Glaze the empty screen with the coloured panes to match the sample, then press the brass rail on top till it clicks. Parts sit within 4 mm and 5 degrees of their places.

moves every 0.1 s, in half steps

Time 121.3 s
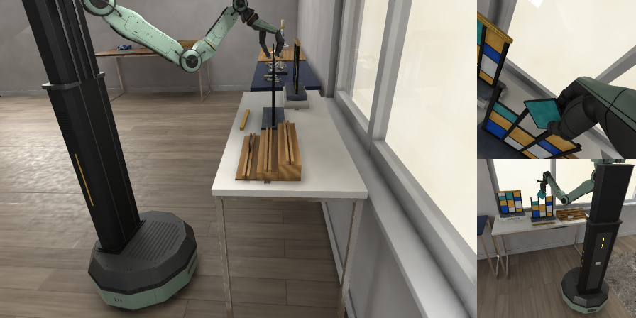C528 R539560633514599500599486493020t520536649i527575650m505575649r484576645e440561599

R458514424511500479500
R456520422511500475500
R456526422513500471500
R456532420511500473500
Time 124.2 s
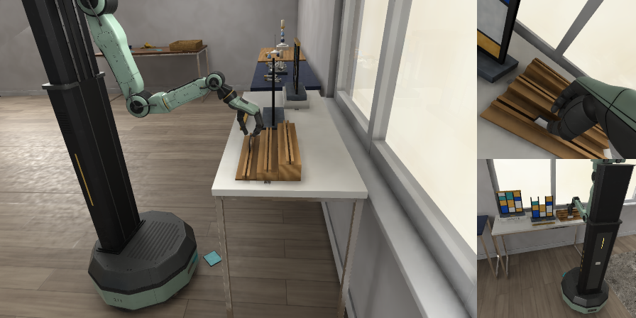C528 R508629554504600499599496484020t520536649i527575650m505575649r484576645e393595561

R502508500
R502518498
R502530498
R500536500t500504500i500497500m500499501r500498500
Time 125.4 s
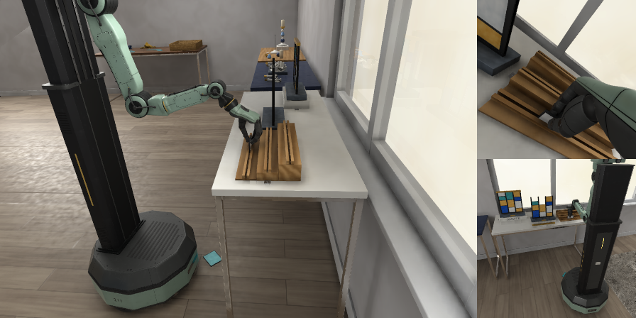C528 R509637554504600499599496484003t520543649i527564650m505566650r484567646e391595561

R498498500t502523493i499493496m501498498r500498499
R500488500i499490496m501495498
R502472502
R504454508t502518494r500495498
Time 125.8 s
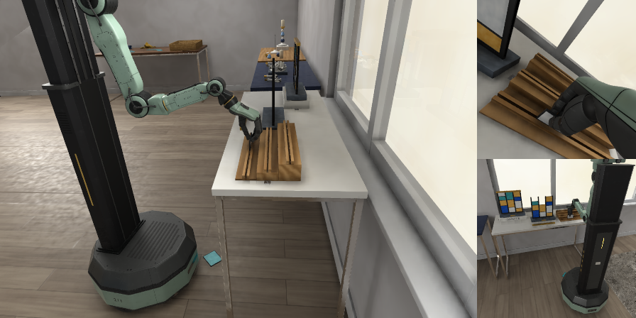C528 R509635554504600499599496484001t520546649i527565650m505567650r484568646e392595561

R505438518500500498500
R510432540501500490500i499488496
R515434561501500482500
R516438571501500474500
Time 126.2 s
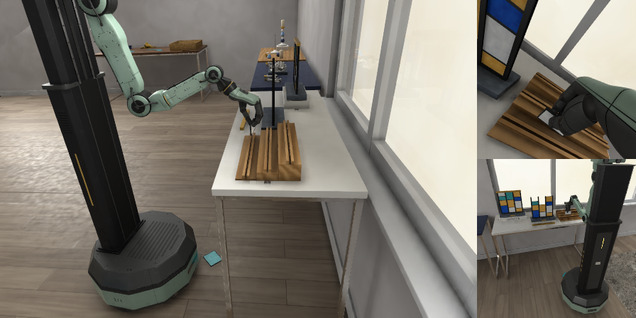C528 R511621562512599500598489484001t520546649i527566651m505565650r483565645e393595563

R514440573504498468500
R514442571506498464500
R514444571508498464500
R514442575510498467500
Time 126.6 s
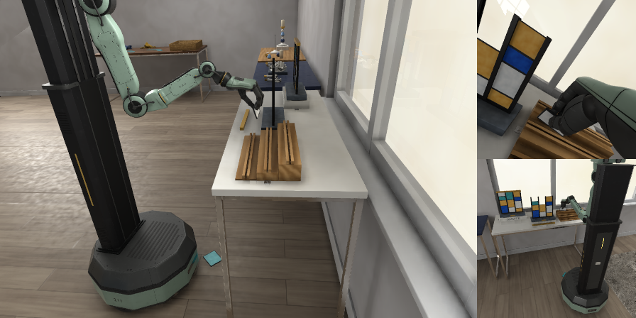C528 R516606580539592504591462484001t520546649i527566651m505565650r483565645e386596565

R516440579511496473500
R518436581509496483500
R518434581508496492500
R516434581508496498500
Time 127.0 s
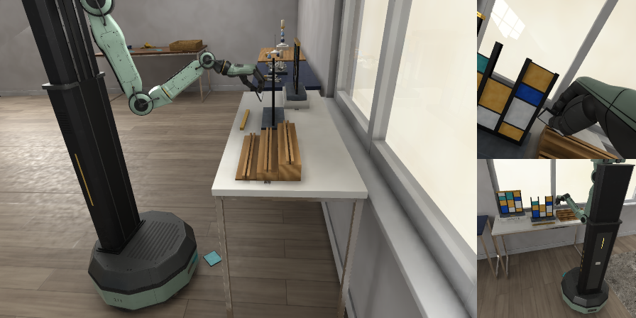C528 R520593596549587510587453483001t520546649i527566651m505565650r483565645e390595568

R514434579508496500500
R510432580506496502500
R508432582506494502500
R510434584506494502500
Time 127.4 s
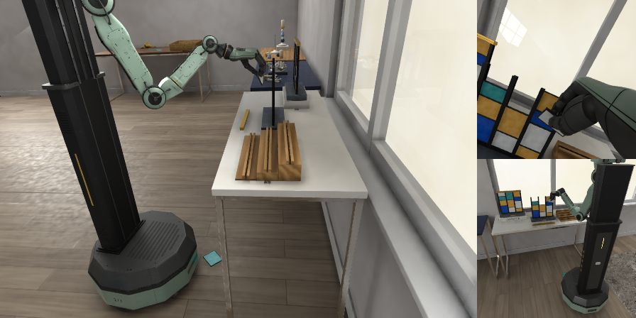C528 R522577617548586517588454484001t520546649i527566651m505565650r483565645e402591576

R512436583504496504500
R518438583501498510500
R526444583497498518500t500518493i500487494m500497498r501499500
R534454576493498524500
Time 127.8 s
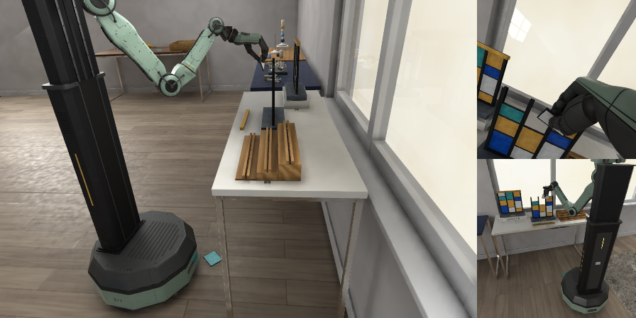C528 R527564635539591517592463485001t520546649i527565650m505566649r484565645e417582590

R538462570489498529500
R539466564487498527500
R539470560487500525500
R539474556487500525500
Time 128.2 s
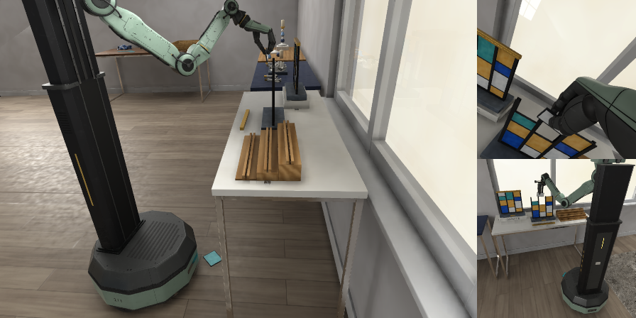C528 R535558649519598508598482488001t520546649i528565650m505566649r484565645e435563604

R537476554489500521500
R535482550491500515500
R534486546493500512500
R532492542497500510500
